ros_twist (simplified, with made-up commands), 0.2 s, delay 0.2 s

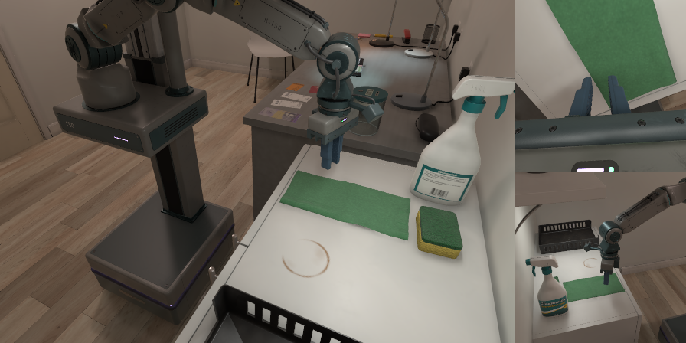R 89 681 869, -2 6 -100, 92 -39 -4, 20. Camera 666 776 1255, -73 -35 -59, -43 91 -1

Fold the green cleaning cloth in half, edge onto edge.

twist: {linear: {x: -0.017, y: -0.076, z: -0.028}, angular: {x: -0.12, y: -0.04, z: 0.66}}
gripper: {position: 0.020}
